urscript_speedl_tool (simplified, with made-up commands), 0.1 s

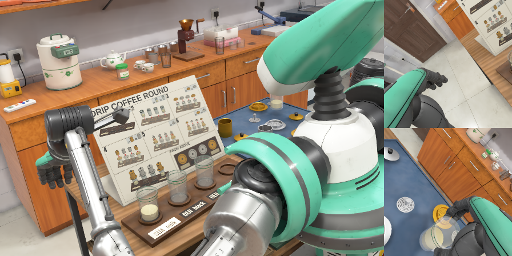R 304 573 1490, 0 100 0, -84 0 55, 49, tips 15 13 124, 24 78 125, 6 77 125, -10 43 56, -22 41 51. L -269 441 654, 0 100 0, 63 0 -78, 96, tips 15 12 123, 21 -106 124, 4 -106 125, -13 -107 122, -28 -104 102. Base. Camera 685, -3 43 90, 100 7 0

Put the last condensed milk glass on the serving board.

right: speedl(in_tool([0.165, -0.009, -0.125, -0.01, 0.00, -0.38]), a=5)
right: rq_move(163)
right: set_thumb([0.000, 0.000, 0.000])
right: set_index([0.000, 0.000, 0.000])
right: set_middle([0.000, 0.000, 0.000])
right: set_ring([0.000, 0.000, 0.000])
right: set_little([0.000, 0.000, 0.000])
left: speedl(in_tool([0.000, 0.000, 0.000, 0.00, 0.00, 0.00]), a=5)
left: rq_move(0)
left: set_thumb([0.000, 0.000, 0.000])
left: set_index([0.000, 0.000, 0.000])
left: set_middle([0.000, 0.000, 0.000])
left: set_ring([0.000, 0.000, 0.000])
left: set_little([0.000, 0.000, 0.000])
set_base([0.000, 0.000, 0.00])
